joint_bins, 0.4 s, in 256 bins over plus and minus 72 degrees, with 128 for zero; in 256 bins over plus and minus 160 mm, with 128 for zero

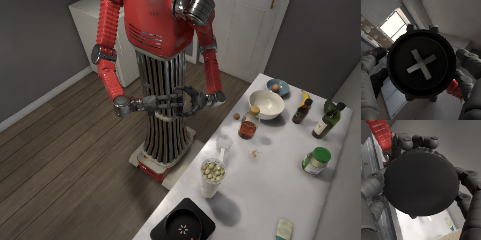R joints 44 -12 -69 58 120 -76 -50, 254 295 247, -75 65 -11, 36 55 75, 89, tips 19 -53 147, 18 52 147, -18 54 147, -18 -53 147. L joints -40 -12 36 112 138 -74 19, 242 305 243, 83 -36 42, -55 -52 65, 102, tips 19 59 147, 18 -59 148, -18 -59 148, -18 60 147. Torso joints 694. Camera 813 714 975, -51 -37 -78, -58 81 0

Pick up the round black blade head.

128 128 128 128 128 128 128 150 128 128 128 128 128 128 128 128 128 128 129 128 128 128 128 128 128 128 128 235 127 129 128 128 126 127 128 126 127 128 129 128 128
